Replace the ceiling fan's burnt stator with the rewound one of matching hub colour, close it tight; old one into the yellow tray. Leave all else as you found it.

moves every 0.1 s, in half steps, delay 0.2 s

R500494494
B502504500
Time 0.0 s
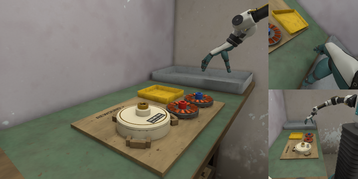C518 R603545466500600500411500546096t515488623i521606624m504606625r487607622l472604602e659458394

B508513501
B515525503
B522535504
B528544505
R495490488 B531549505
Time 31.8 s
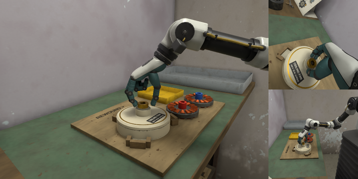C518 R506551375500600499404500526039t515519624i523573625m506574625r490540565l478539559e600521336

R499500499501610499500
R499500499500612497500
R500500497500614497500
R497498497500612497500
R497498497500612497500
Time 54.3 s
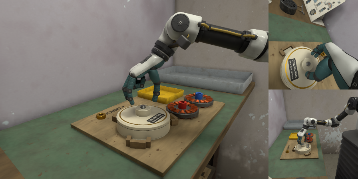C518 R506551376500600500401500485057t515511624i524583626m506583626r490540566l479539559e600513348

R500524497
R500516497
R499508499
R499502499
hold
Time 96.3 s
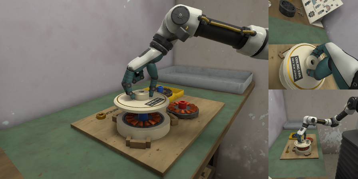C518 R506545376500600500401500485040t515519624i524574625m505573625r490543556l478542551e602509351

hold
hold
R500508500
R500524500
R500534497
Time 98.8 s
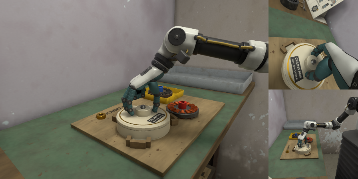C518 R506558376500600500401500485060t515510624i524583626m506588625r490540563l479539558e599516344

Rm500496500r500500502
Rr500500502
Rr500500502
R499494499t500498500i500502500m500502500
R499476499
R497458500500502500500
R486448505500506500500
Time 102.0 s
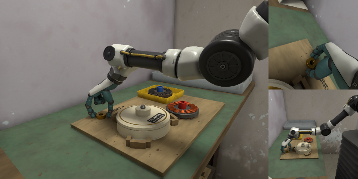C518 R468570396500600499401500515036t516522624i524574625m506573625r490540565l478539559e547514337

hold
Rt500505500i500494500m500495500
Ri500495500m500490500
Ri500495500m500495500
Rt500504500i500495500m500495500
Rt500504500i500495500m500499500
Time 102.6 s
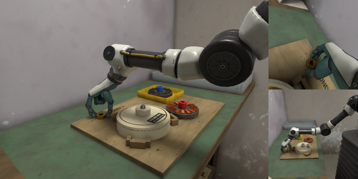C518 R468570396500600499401500515033t515522624i524571625m506569625r490540566l479539560e547514337

Rt500499500i500499500m500499500
Rt501518495i499491498m500491497r500500498l500500499
Rt504536486i498483494m499483493r500500497l500500497
Rt506545479i497478492m499479490
Rt505541481i497479492m499481491r500500497
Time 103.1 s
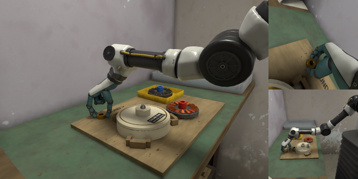C518 R468570396500600499401500515027t515525624i524568626m506567625r490540565l479539559e547514337

Rt505539482i497478492m500480491r500500497l501500498
Rt504535485i497480493m500482492l501501498
Rt503529489i497484495m500485494r500500497l501501498
Rt502522493i498488496m499489496r500500497l500500498
Rt502516496i499491498m500492498l500500498
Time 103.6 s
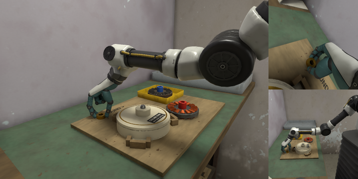C518 R468570396500600499401500515025t515526624i524567625m507566625r490540561l479540555e547514337

Rt501512497i499493498m500494498r500501497l500500498
Rt501509498i499494499m500495499l500501498
R500492497501498501500t501509498i499495499
R502480496501490501500t502515496i499492498m500493497r499502499l500501499
R503462497500480500500t503524493i498488496m500489495
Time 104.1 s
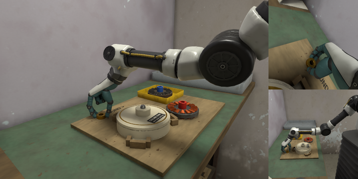C518 R468570396500600500401500515027t515525624i524568625m506567625r490541557l479541552e548514338

R503434497500464500500t503526492i498486496m500488495
R506414495500448500500t503529490i498485496m499487495r500501499
R523408487500440500500t503530489
R542416475500438500500
R565442462500436500500t503527491i497485495
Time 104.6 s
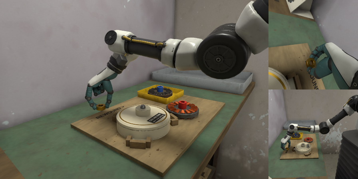C518 R469556395500600500401500485026t515526624i525567625m506566625r490543556l478541551e548508345

R583466454500434500500t502525492i497486495m500488495
R592486449499434499500t502522493i497487496m500489496
R593492448499432499500t502519495i498489497m500491497
R590496450499434499500t502517496i498490498m501492498
R584498453499438499500t501516496i499491498m501493498
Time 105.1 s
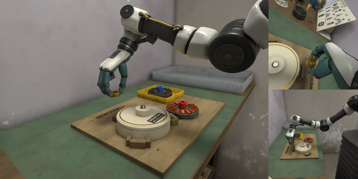C518 R488546385499600501426500433026t515526624i524567625m505566625r490543556l478541551e562510350

R567504461499450499500t501516496
R548506472499464499500t501515496
R525504486499480499500i498492498m500494498
R510500493
R502498496t502516496i498491497m499493497
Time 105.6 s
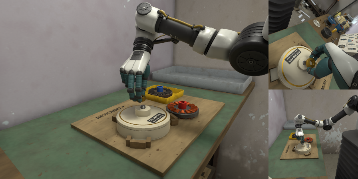C518 R505547377499600501462500408027t515525624i524567626m507566625r490543556l478541551e571511351

R502498496499500499500t502518495i499490497m499492497
Rt502519495i499489497m500491497
Rt502522493i498488496m500490496
Rt502523493
R500500497
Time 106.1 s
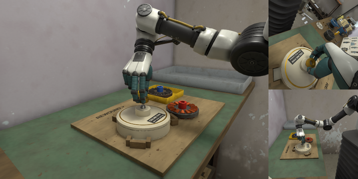C518 R506548376500600500463500407026t515525624i524567625m506566625r490543556l478541551e571511351

R499510496t502524493i498487497m500489496
R499518496t503526491i498486496m500488495
R499518496t503527491
R500510497t502526492
R500502497t502524492i499487496m499489496
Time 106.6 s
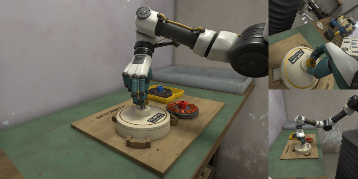C518 R505551376500600500463500407026t515526624i523567625m506566625r490543556l478541551e570513350

R500498497500524500500t502524493m500490497
R501500499500566500500t502522493i499488497m500491497
R501498499501598501500t502521494i498489497
R501498499501608501500t502520494i498490497m499492497
R501500499500604500500t502518495
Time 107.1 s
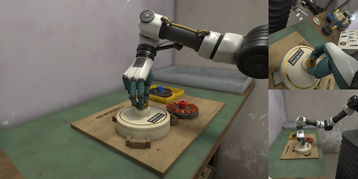C518 R505552376501600500437500422026t515525624i525567625m507566625r490543556l478541551e584513351

R500500497500602500500m500492497
R499500496500604500500t502519495
R499498496501602501500t503522493i498488497m500490496
R499498496501606501500t504524493
R499498499501606501500
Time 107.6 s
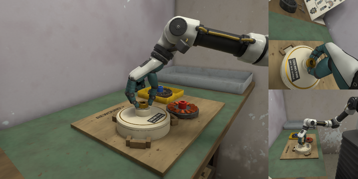C518 R506552376501600500400501504026t514525624i524567625m507566625r490543556l478541551e601517342

R499498499500606500500t504523493
R499498499501610499500
R497500497501612499500t504522494m500491497
R497498497500612497500
R499498499500612497500
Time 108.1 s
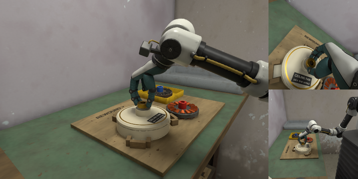C518 R506552376499600500446500584026t514525624i524567625m506566625r490543556l478541551e581533315

R497500497500612497500t504520494i498490497
R497498497501604499500m499492497
R497498497501568499500t505519495i498491498
R497498497501528499500t505520494i498490497
R499498499t506521494m500491497
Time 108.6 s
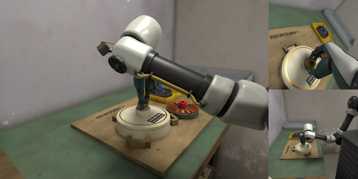C518 R506552376500600500536500593026t514525624i524567625m506566625r490543556l478541551e557531308

hold
Rt505523493i498488497
Rt502512497i499494498m500495498
R496496498500498500500t499500500i500499500m499500500
R496496498500494500500t500498500i500502500m500502500
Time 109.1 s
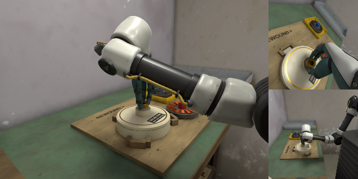C518 R506552376500600500541500591026t515525624i524567625m506566625r490543556l478541551e557531308

R497496497500490500500t500496500i500504500m500504500
R497496497500468500500t501495500i500506500m501507500r500499502l500499502
R500496497500430500500m501507500r500497503l500499504
R503498497500402500500t500498500m501504500r500498506l500499503
R504496499500392500500m500501500r500499504l501499505
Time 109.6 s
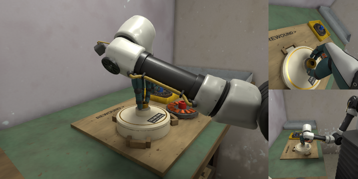C518 R505552376500600500516500599039t515519624i524573625m506573625r490541558l478541553e562532308

R501496499500392500500t500501500m500499500
R500496497501392501500r500500502l501499504
R500496497500392503500r500500502l500500502
R500496497499394501500r500500502
R499496496500394500500r500500502l500500501
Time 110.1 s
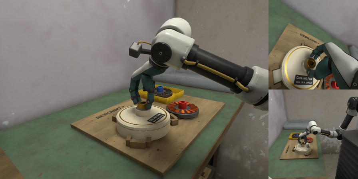C518 R506552376500600501428500569039t515520624i524574625m506574625r490540563l479539559e590530323

R499496496499398501500r500500502
R499498499497400500500r500500502
R499496501499400501500
R497496500499400501500
R499496501500398500500
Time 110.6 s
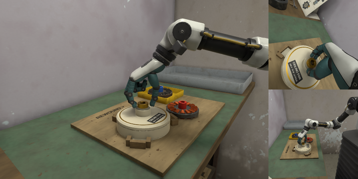C518 R506552376501600500401501484039t515520624i524574625m506574625r490540566l478539560e600513347

R499496499500398500500
R499494499499396501500
R497494497497400500500
R497494497499434499500
hold
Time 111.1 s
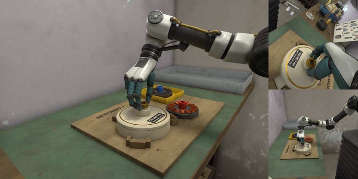C518 R505552376499600500452500412039t515520624i524574625m506574625r490540566l478539560e575513350

R504496499501496499500
hold
hold
R500498497
hold
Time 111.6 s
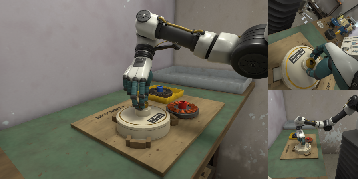C518 R506552376500600500463500407039t515520624i524574625m506574625r490540566l478539560e571513350

R499498496
R500498497
hold
hold
hold
Rt500505500i500495500m500495500
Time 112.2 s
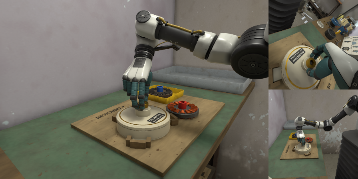C518 R505552376500600500463500407039t515520624i524574625m506574625r490540566l478539560e571513350

hold
Rt500505500i500495500m500495500
Rt500504500i500495500m500495500
Rt501509498i499495499m500496499
Rt503528491i498486496m499487495r500500497l500500498
Rt505544479i497478492m499480490l501500497
Rt505541481r500500497
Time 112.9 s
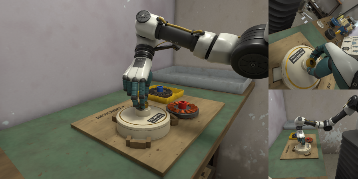C518 R505552376500600500463500407028t515525624i524569626m506568625r490540566l478539560e571513350

R500496497500518500500t504539483m500481492r500500497l501501497
R500496497500554500500t504536485i497480493m500483493r500500497
R502496496500586500500t503531488i498483495m499485494r500500497l500500498
R503498497500600500500t502524492i498487496m499489496r500500497l500500498
R500498497500604500500t502516496i499491498m499492498l500500498
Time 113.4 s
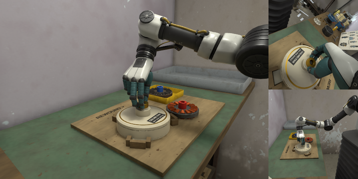C518 R505552376500600500441500419025t515527624i524568625m507567625r490540561l479540555e583513351

R500496497501602501500t503511497i498493498m500494498r500501497l500501498
R499498496501600501500t503509498i499495499m500495499l500501498
R499498496500600500500t503508498m500496499l500501498
R497498497500602500500t503513497i499493498m500494498r499502499l500501499
R497498497500602500500t504521494i498489497m499490496
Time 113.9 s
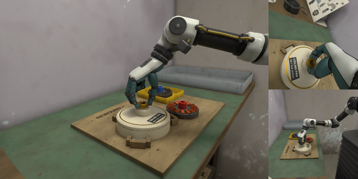C518 R506552376500600500400500498027t514525624i524568625m506568625r490541557l478541552e601516344

R497498497501604499500t505528491i498486496m499487495
R497498497501606499500t505529490
R497498497501612499500i498486496
R497498497500612497500t505528491r500501499
R496498498500616497500t505526492i498487497m500489496l500500499
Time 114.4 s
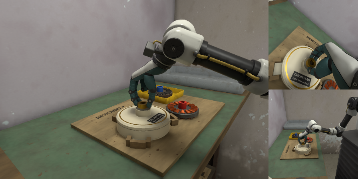C518 R506552376499600500438500579026t514526624i524567625m506566625r490542557l478542551e584532317

R496498498500616497500t505524492i498488496m500490496
R496498498500612497500t505522494i498490497m500491497
R496498498500580497500t505518495i498492498m500493498
R496496498500538497500t505516496i498493498m500494498
R497496497499510499500t506515496i499494498m500495498
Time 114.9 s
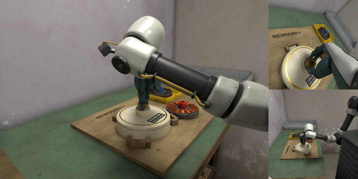C518 R506552376499600500533500595026t513525624i524567625m506566625r490543556l478542551e558531308

Rt506516496i499493498m500494498
Rt505520495i499491498m500492497
Rt503514497i499493499m500494498
R496496498499498499500t500503500i500498500m500499500
R496498498499496499500t500498500i500502500m500502500
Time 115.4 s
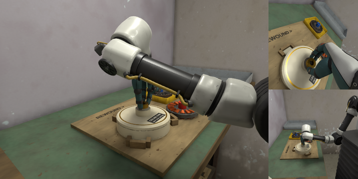C518 R506552376500600500541500591027t515525624i524567625m506566625r490543556l478542551e557531308

R496498498500492500500t500497500i500504500m500504500
R497498497500476500500t500495500i500506500m500507500r500499501l500500501
R499498496499442499500t501496500r500498504l501499504
R502498496499410499500t501498500l501497504
R503496497500394500500r500498506l500499504
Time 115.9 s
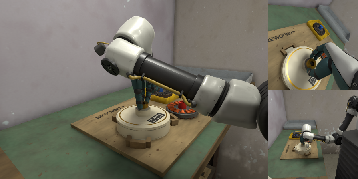C518 R505552376500600500521500598038t514520625i524573626m506573625r490542557l478541552e561532308

R503496497500392500500r500500504l500500502
R500496497500390500500r500500504l501500502
R500496497500392500500r500500503l501500502
R499496496499394501500r500500502
R499498496499396501500r500500502l500500502
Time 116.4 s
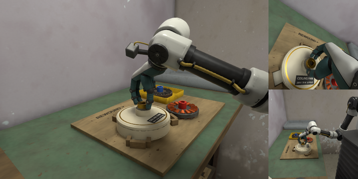C518 R506552376501600501431500573040t515519625i524574626m506574625r490541564l479540557e588531322

R499498499499398501500
R500498500499398501500
R500496500499398501500l501500501
R497496500497400500500
R497496500499402499500
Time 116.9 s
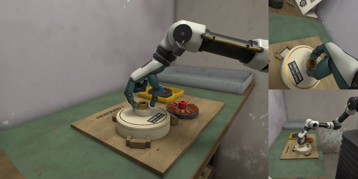C518 R506552376500600501401500488040t515519625i524574626m506574625r490541566l478540559e601514346

R497496500499398501500
R499496499499394501500
R499496499500394500500
R497494497499422499500
R499494496499464499500
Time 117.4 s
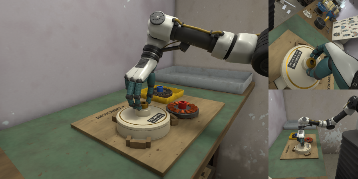C518 R506552376499600500449500414040t515519625i524574626m506574625r490541566l479540559e577513350

hold
hold
hold
hold
Rt500503500i500497500m500497500
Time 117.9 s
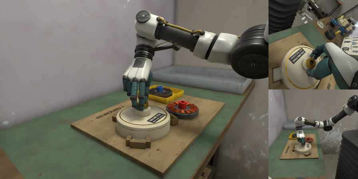C518 R506552376500600500463500407040t515519625i524574626m506574625r490541566l479540559e571513350

Rt500506500i500494500m500495500
hold
Rt500505500i500495500m501495500
Rt500503499i500498499m500499499
Rt502523493i498488497m500490496r500500498l500500499
Rt504540483i497479493m499482492r500500497l500500497
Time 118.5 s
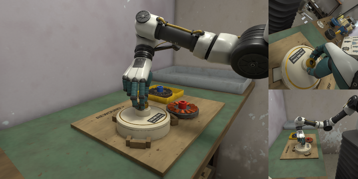C518 R505552376500600500463500407030t515524625i524569626m506568625r490541566l479540559e571513349

R501498499500526500500t505543479i497477491m499480491
R501496499500562500500t504539483i497478493m499482493r500500497
R501496499501590499500t503532488i498482494m500487495r500500497l501501498
R501496499500602500500t504531488l501501498
R500498497501604501500t503523493i499486497m501491497r500500497l500501498
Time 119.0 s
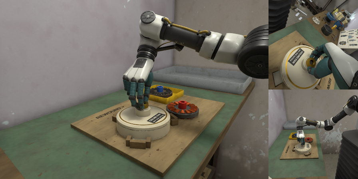C518 R506552376500600500438500421025t515527624i523568625m505566624r490541562l479540556e583513351

R500498497501600501500t503518495i498489497m500493498l500500498
R499498496500598500500t503514497i498491498m500495499r500501497l500500498
R499498496500602500500t503511497i498493498m500496499l500501498
R499498496500604500500t503509498i499494498m500497499r500501498l500501498
R497498497501604499500t503511498r500501498
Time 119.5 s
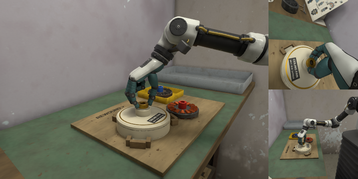C518 R506552376500600499400500501027t514525624i524567626m506567625r490541558l479541553e601516343

R497498497501604499500t504517496i498491498m500494498
R497498497501608499500t505526491i498487496m500490496
R499498499500612497500t505529490i498485496m499488496r499501500
R497498497500614497500
R496498498500616497500t505527491
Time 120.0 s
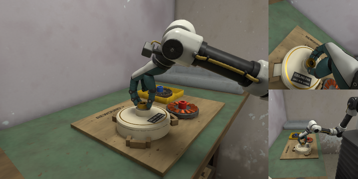C518 R506552376499600500442500581026t514526624i524567625m506567625r490542556l478542551e583533316

R496498498500614497500t505525492i497486496m500490497r500501499
R496498498500608497500t505522494i498489497m500492498
R496498498500574497500t505518495i498491497m501495498
R496498498500530497500t505515496i499492498m500496498
Rt506512498i499494499m500497499
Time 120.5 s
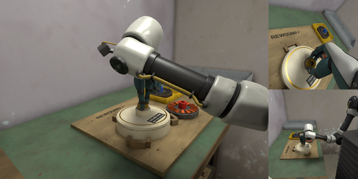C518 R506552376499600500535500594026t513525624i524567625m506566625r490543556l478542551e558531308

Rt506513497
Rt506520495i498491497m500494498
Rt503512498i499495499m500496499
R496498498499498499500t500501500i500499500m500500499
R496498498499494499500t500498500i501502500m500502500
